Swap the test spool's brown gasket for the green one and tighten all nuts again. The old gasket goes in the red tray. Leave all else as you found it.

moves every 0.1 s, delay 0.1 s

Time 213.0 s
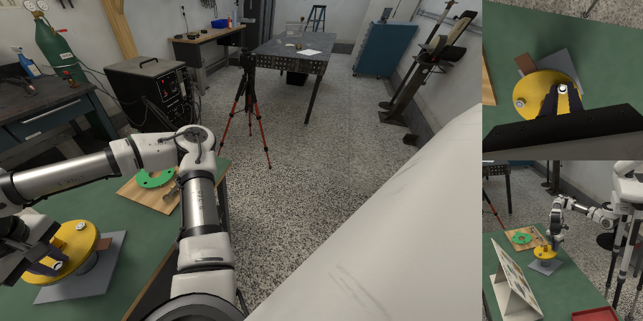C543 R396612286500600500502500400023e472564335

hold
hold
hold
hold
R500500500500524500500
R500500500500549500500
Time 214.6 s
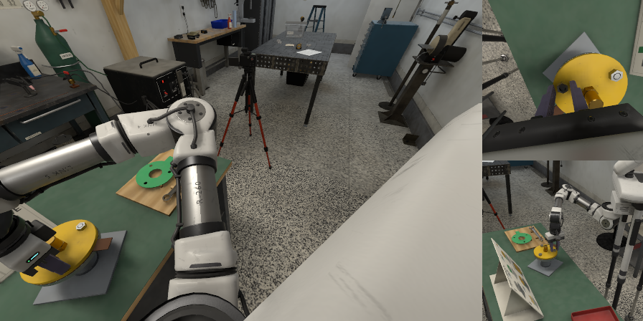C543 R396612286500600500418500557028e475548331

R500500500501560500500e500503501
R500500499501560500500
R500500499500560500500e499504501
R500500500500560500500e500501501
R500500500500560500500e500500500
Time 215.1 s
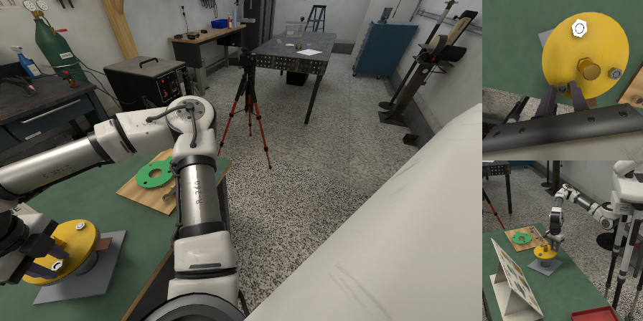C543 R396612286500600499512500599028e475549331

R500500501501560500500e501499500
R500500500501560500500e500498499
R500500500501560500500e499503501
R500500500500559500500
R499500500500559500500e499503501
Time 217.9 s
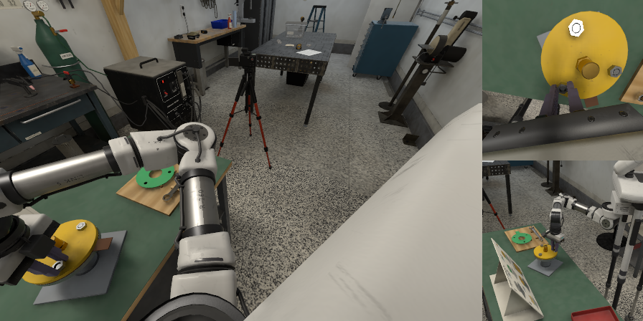C543 R396612286499600500473500596018e472565335

R500500501500439499500e500498500
R500500501500439500500
R501500501500439500500
R500500501500439500500e502497500
R500500501500439500500e501493499
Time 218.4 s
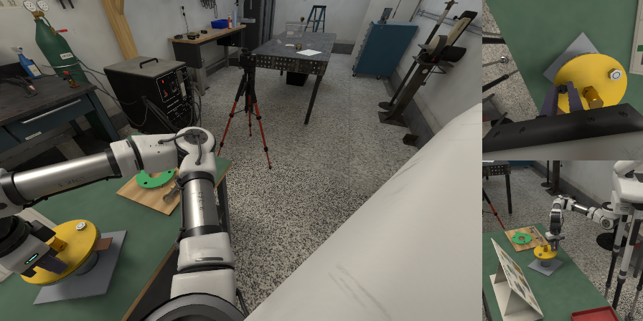C543 R396612285499600500402500519018e472566335

R500500501500439500500
R500500501500439499500e498503500
R500500501500439500500e501494499
R500500501500439500500
R500500501500439500500
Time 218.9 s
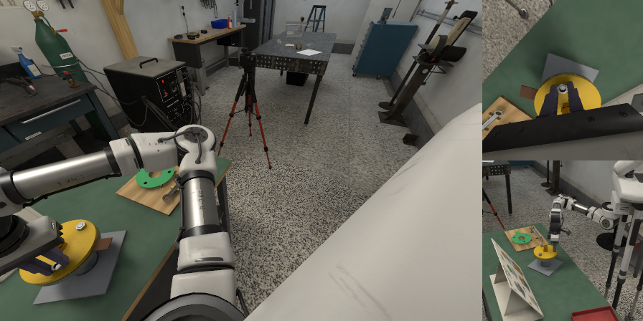C543 R396612286500600500449500414018e472566335

R500500501500439500500e500495499
R500500501500443500510
R500500501501463500500e501496500
hold
hold
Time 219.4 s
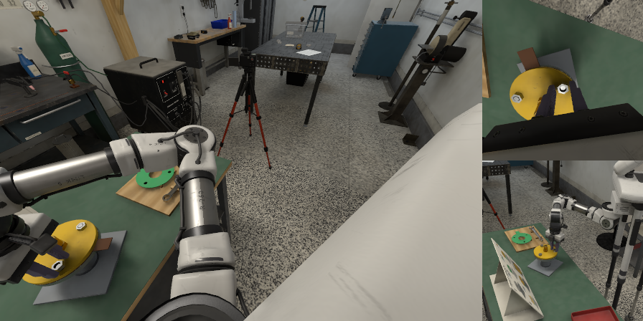C543 R396612286500600500513500401028e472565334

R500500500500500500500
hold
R500500500
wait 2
R500500500500524500500
R500500500500549500500
R500500500500559500500
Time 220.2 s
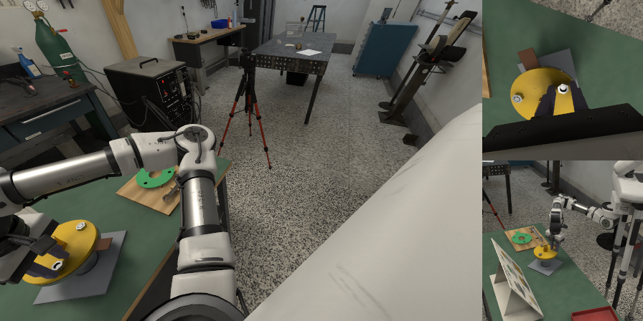C543 R396612286500600500479500402028e472563334

R500499499500560500500
R500500500500560500500
R500500500500560500500
R500500500500560500500
R500500500500560500500
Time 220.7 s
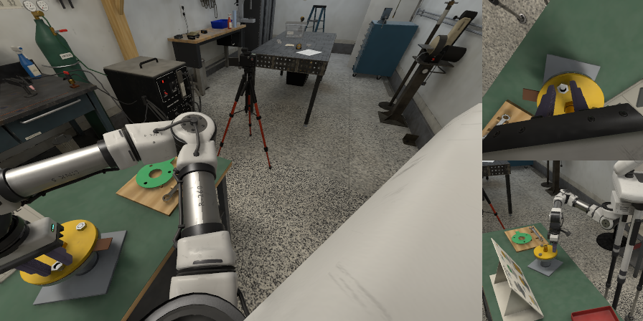C543 R396612286500600500404500473028e474554332

R500500500500560500500
R500500500500560501500
R500500500500560500500e501496499
R500500500500559500500e500498499
R499500500501559500500e499504501
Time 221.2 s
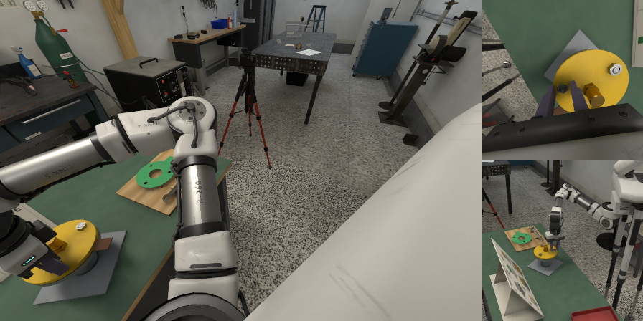C543 R396612286500600500432500573028e475548331

R500500500501560500500e500501500
R500499499500560500500e501501501
R500500500500560500500e500501501
R500500500500560500500
R500500500501560500500e500500500
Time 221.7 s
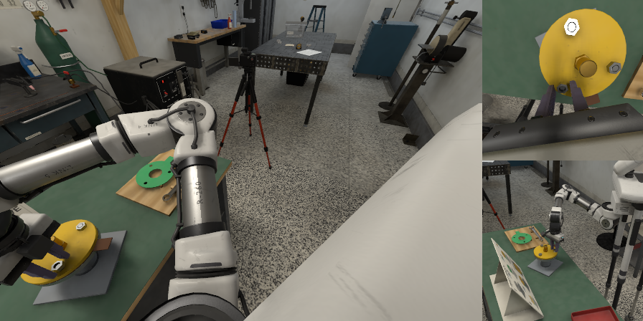C543 R396612286500600500523500597028e475548331

R500500500501560500500e500501500
R500500500500560500500e500504501
R500500500500560500500e500500500
R500500500500560500500e501498500
R500500500500559500500e499503501
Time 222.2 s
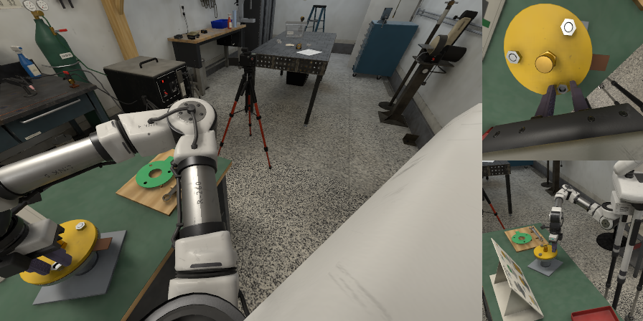C543 R396611286500600500599500514028e475548331

R500500500500556500485
R500500500500536500500
hold
R500500500500502500500
R500500500
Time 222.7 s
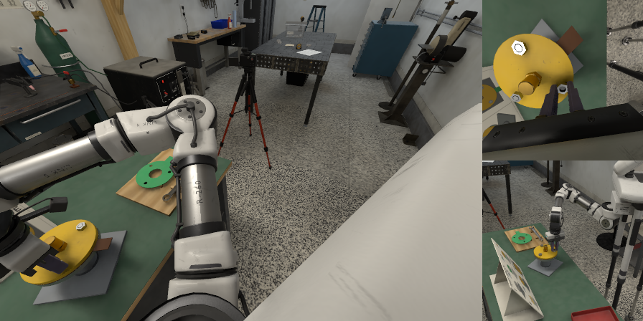C543 R396612286500600500592500461018e475547330

hold
R500500500500500500493
R500500500500500500504
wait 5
R500500500500476500500
R500500500500453500500e497519506
R500500500500443500500
R500500500500443500500
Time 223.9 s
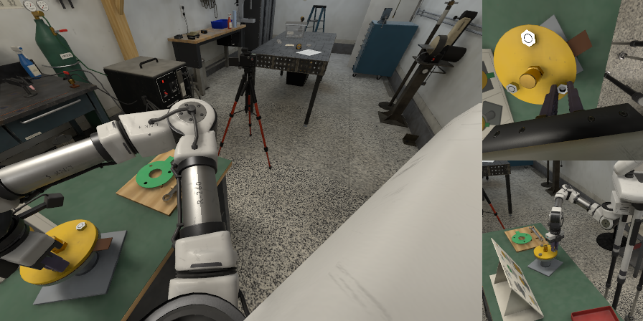C543 R396612286500600500599500514018e474552332

R500500500500443500500
R500500500500443500500
R501500500500443500500
R501500500500443500500e497518503
R501500500500443500500
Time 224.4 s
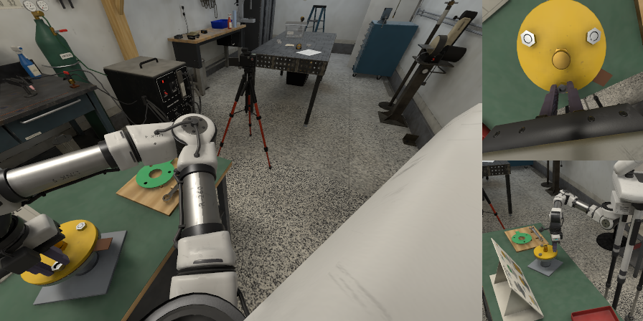C543 R396612286499600500548500588018e473561334

R501500501500442499500
R501500501500442499500
R501500501500443500500
R501500501500443500500e502497500
R501500501500443499500
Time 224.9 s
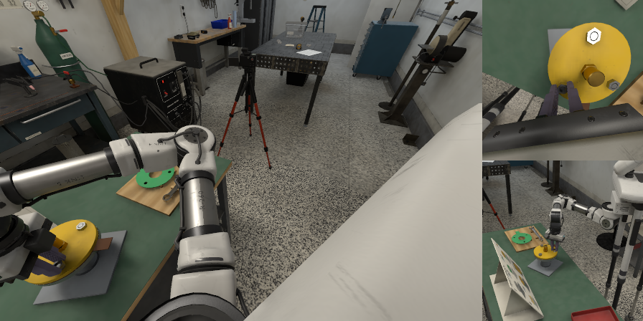C543 R396611286499600500448500585018e472566335

R501500501500443499500
R501500501500443500500e501500500
R501500501500443500500e502492499
R500500501500443499500
R500500502500442499500
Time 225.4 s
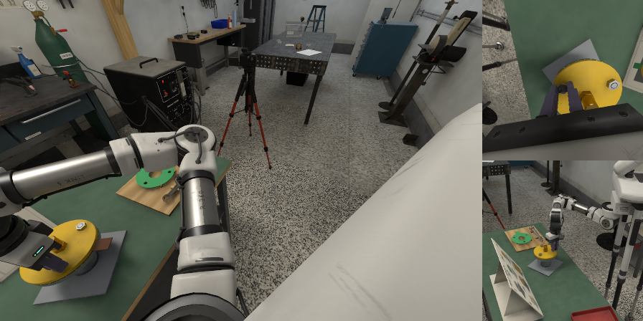C543 R396611286499600500400499498018e472566335

R500500502500442500500e500496499
R500500501500443500500
R500500501500447500500e500500500
R500499501500466500500
R500498501500487500500
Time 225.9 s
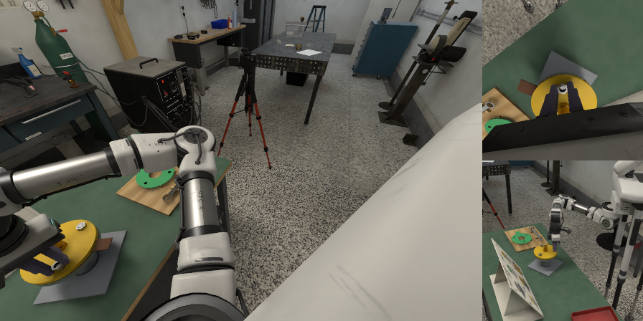C543 R396611286500600500447500415018e471566335

R500498501
hold
hold
R500489500
R500480499501502500500e502477497
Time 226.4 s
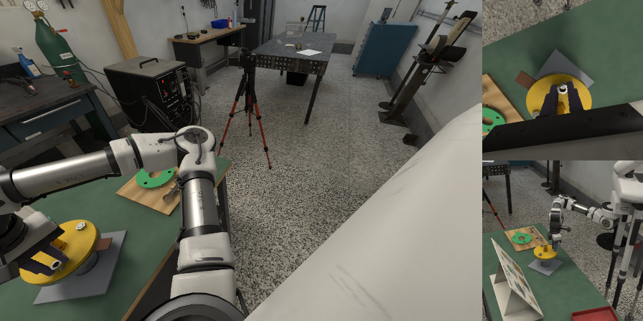C543 R396608286500600500451500413018e471565334

R502479489501514500500e501463493
R505486478500528500500e499467492
R507500469500539500500e493481494
R507515464500545500500e487493496
R507528462500548500500e483496495
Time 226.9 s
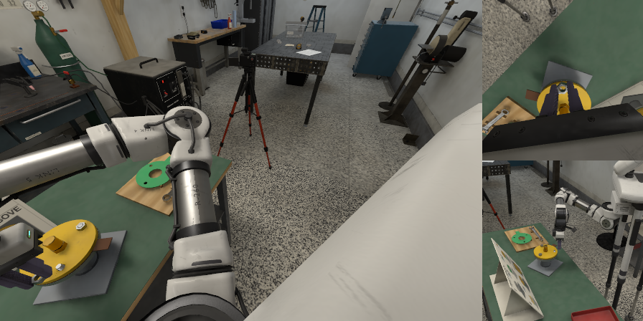C543 R399606274500600501414500449018e469553331

R507536463500547501500
R507540465500546501500
R507542466499544501500
R506543470499540500500
R505541475499533500500
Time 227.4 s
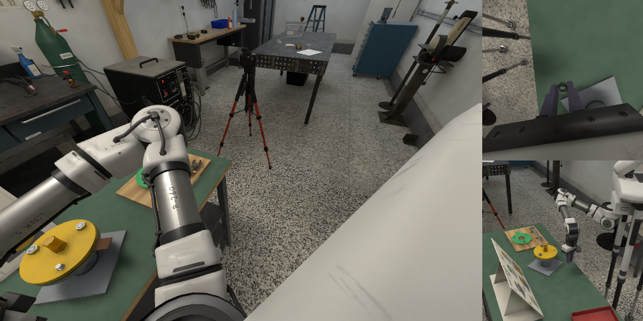C543 R403629255500600500405500533018e456551327

R503535484500520501500
R502529493500509501500
R501521499
R500515500500500500514
hold
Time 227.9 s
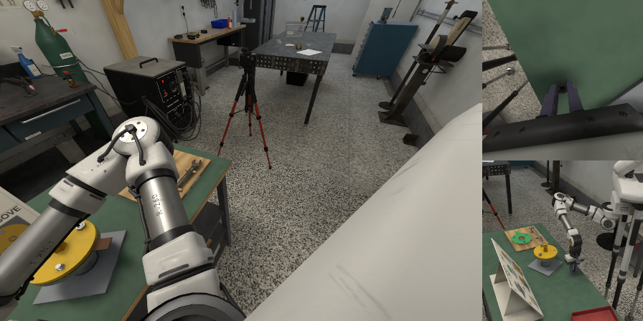C543 R403641251500600500410500544018e450556325

R500502500
hold
hold
hold
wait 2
R500491500
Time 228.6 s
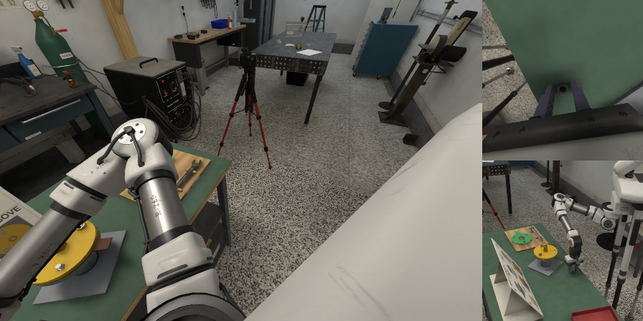C543 R403641251500600500410500544032e449556325

R500480501500502500500
R499469506500508500500
R498462512500517500500
R496459521500531500500e525489507
R495459528500543500500e528496509
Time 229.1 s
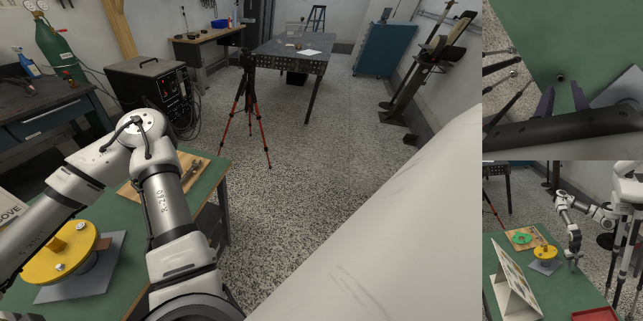C543 R403627255499600500419499559032e458549326

R494460532500549500500e527500509
R494461533500550500500e525497506
R494466533500550500500e523493504
R494472533500550500500e519498504
R494478533500550499500e517495502
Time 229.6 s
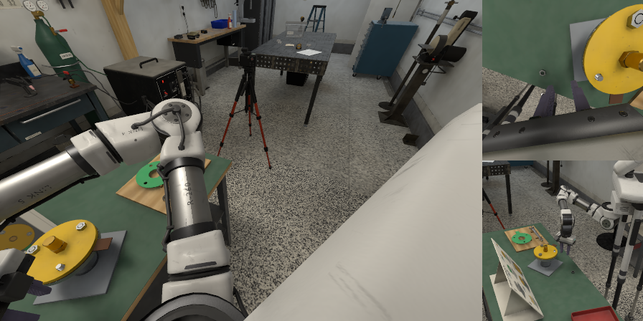C543 R400608272499600500495500600032e471548330

R494483533500549499500e514498502
R494486533501549500500e512500502
R495490532501549500500e513495500
R494494532500549500500e511492498
R494497533500549500500e508503502
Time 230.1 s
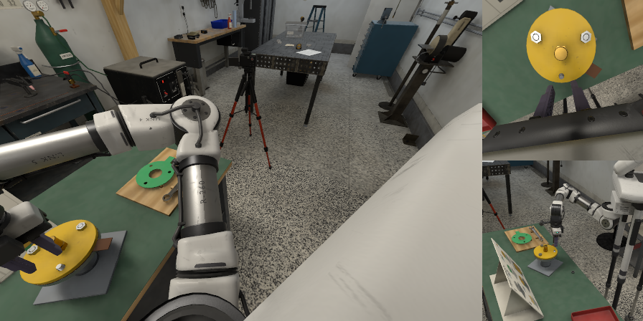C543 R396600291500600500581500559032e478545330

R494500532500549500500e506503502
R494501532501549500500e506495499
R494500530501546500500e505496499
R495501527500541500500e503508503
R497507519500529500500e502511504
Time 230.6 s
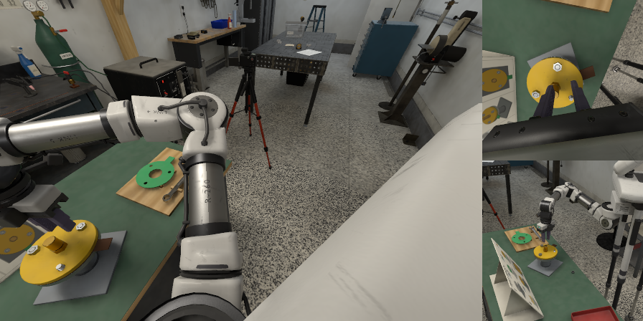C543 R393600306500600500599500485032e480547331

R498512511500517500500
R499509505501507500500
hold
R500500500500500500500
hold
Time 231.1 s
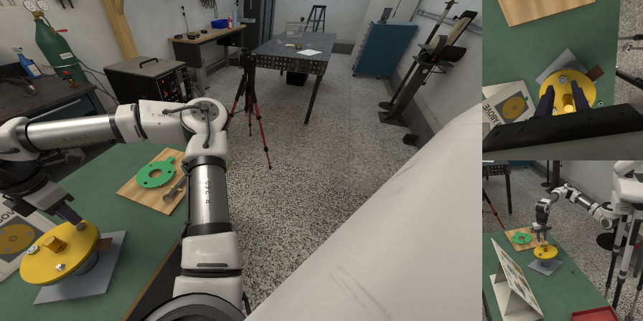C543 R392603310500600500593500463032e481549332

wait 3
R500509500
R500518500
R500519500
R500515500
R500513500
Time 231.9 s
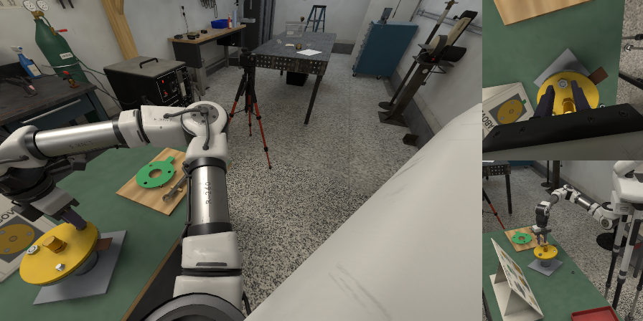C543 R393610310500600500593500463032e481551333

R500511500
R500506500
R500502500
hold
R500500500500500500482
hold
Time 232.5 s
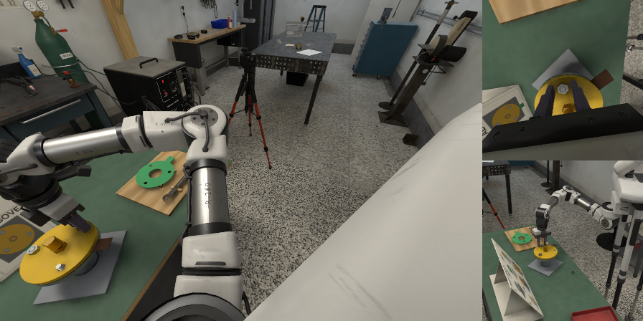C543 R392613310500600500593500463032e480553333

hold
hold
hold
hold
R500500500500500500493
R500500500500500500504
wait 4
R500500500500475500500
R500500500500451500500
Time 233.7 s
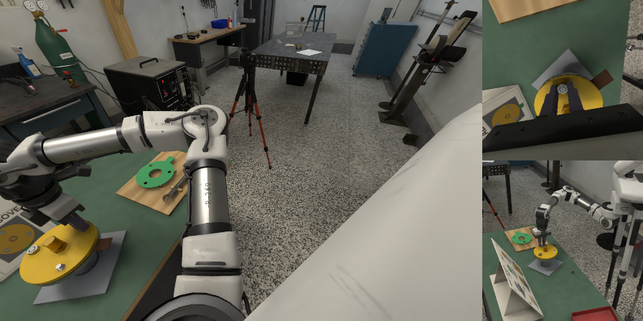C543 R392613310500600500594500466018e480554333

R500500500500440500500
R500500500500439500500
R500500500500439500500
R500500500500439500500
R501500500500439500500e499516503
